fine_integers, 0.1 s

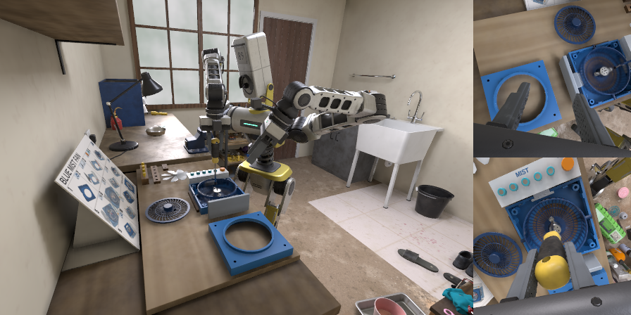R 350 -12 231, 0 0 -100, -79 62 0, 32. L 456 219 282, 27 -46 -84, -86 -50 0, 56. Base. Camera 990 535 514, -77 -53 -36, -58 82 3
35049,-1215,23056,13713,-28241,-4,3229,45573,21913,28247,24042,-13848,7043,5563,0,0,0

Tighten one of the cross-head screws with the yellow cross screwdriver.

35048,-1215,22156,13760,-28222,-3,0,45573,21912,28215,24042,-13848,7043,5563,-4,-2,1
